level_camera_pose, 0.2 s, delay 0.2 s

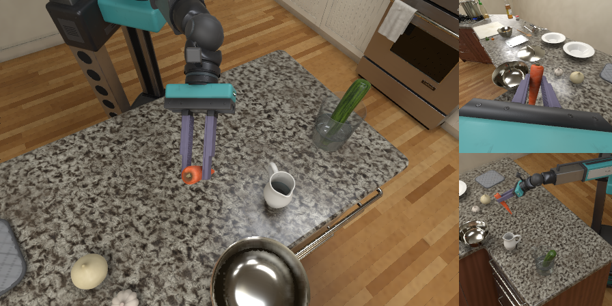R -55 453 247, -5 51 -86, -97 17 16, 29. Camera 683, 2 84 54, 100 -2 0
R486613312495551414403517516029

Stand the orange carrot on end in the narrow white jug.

R510609316506527404401513498022
